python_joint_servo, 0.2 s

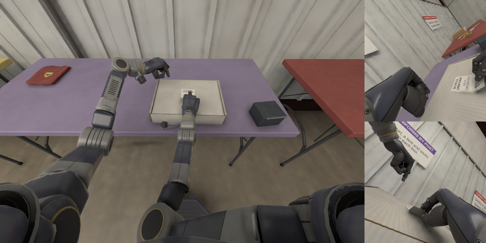R joints 97 -57 -77 84 117 -21 -170, 617 -27 93, 86 -5 -50, 50 -11 86, 0, tips 15 42 124, 24 52 126, 6 54 125, -10 43 56, -22 42 51. L joints 16 62 -27 49 81 -58 -57, 723 78 161, 34 -46 -82, -49 66 -57, 0, tips 21 -44 80, 17 -48 125, 6 -44 74, -10 -40 66, -22 -39 60. Torso joints 451. Base. Camera 109 2 559, 61 0 -79, 0 -100 0
right.servo_j([1.692, -0.988, -1.341, 1.460, 2.035, -0.374, -2.961])
right.gripper.move(0.000)
right.move_thumb(0.015, 0.042, 0.124)
right.move_index(0.024, 0.052, 0.126)
right.move_middle(0.006, 0.054, 0.125)
right.move_ring(-0.010, 0.043, 0.056)
right.move_little(-0.022, 0.042, 0.051)
left.servo_j([0.273, 1.077, -0.467, 0.849, 1.406, -1.019, -1.001])
left.gripper.move(0.000)
left.move_thumb(0.021, -0.044, 0.080)
left.move_index(0.017, -0.048, 0.125)
left.move_middle(0.006, -0.044, 0.074)
left.move_ring(-0.010, -0.040, 0.066)
left.move_little(-0.022, -0.039, 0.060)
torso.move(0.451)
base.move(0.000, 0.000, 0.000)

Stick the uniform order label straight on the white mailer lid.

right.servo_j([1.688, -0.968, -1.357, 1.468, 2.028, -0.356, -2.933])
right.move_thumb(0.016, 0.053, 0.120)
right.move_index(0.022, 0.045, 0.123)
right.move_middle(0.006, 0.049, 0.123)
right.move_ring(-0.010, 0.042, 0.056)
left.servo_j([0.232, 1.091, -0.462, 0.797, 1.431, -1.045, -1.051])
left.move_middle(0.006, -0.043, 0.074)
left.move_little(-0.023, -0.039, 0.059)
